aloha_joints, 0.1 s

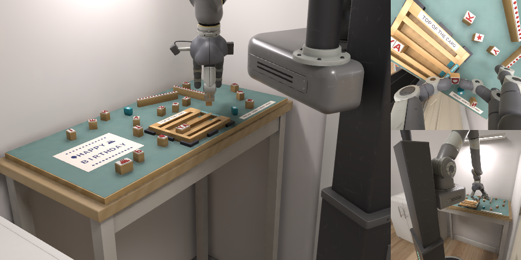R joints -12 35 2 127 -20 17 50, 483 88 943, 8 -4 -100, 91 -41 9, 14, tips 0 -21 158, 30 96 176, 0 16 160, -30 98 175. Torso joints 902. Base. Camera -675 661 1387, 84 -38 -39, -42 -91 -1
[-0.214, 0.616, 0.028, 2.217, -0.356, 0.288, 0.866, 0.09, 0.000, -0.021, 0.158, 0.030, 0.096, 0.176, 0.000, 0.016, 0.160, -0.030, 0.098, 0.175, 0.902, 0.000, 0.000, 0.000]

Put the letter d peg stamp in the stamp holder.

[-0.393, 0.616, -0.096, 2.226, -0.196, 0.304, 1.167, 0.00, 0.000, -0.016, 0.155, 0.030, 0.094, 0.177, 0.000, 0.009, 0.157, -0.030, 0.094, 0.176, 0.902, 0.000, 0.000, 0.000]
